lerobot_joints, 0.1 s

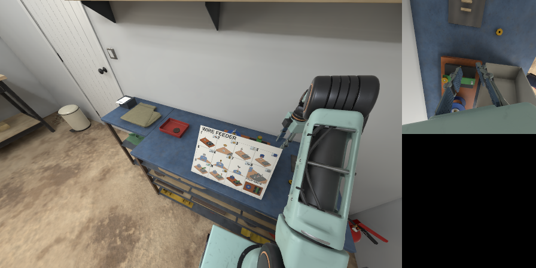R joints -3 48 -17 75 16 59 53, 630 -73 966, 2 1 -100, -94 -35 -2, 42. Torso joints 404. Base. Camera -5 165 1542, 65 26 -71, 37 -93 0
{"j1.pos": -2.8, "j2.pos": 47.6, "j3.pos": -16.9, "j4.pos": 75.2, "j5.pos": 15.6, "j6.pos": 58.5, "j7.pos": 52.6, "grip.pos": 30, "t1.pos": 403.8, "forward.pos": 0.0, "left.pos": 0.0, "turn_left.pos": 0.0}

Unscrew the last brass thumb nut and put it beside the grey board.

{"j1.pos": -7.5, "j2.pos": 51.9, "j3.pos": -22.3, "j4.pos": 67.4, "j5.pos": 20.3, "j6.pos": 63.6, "j7.pos": 78.6, "grip.pos": 30, "t1.pos": 403.8, "forward.pos": 0.0, "left.pos": 0.1, "turn_left.pos": 0.0}
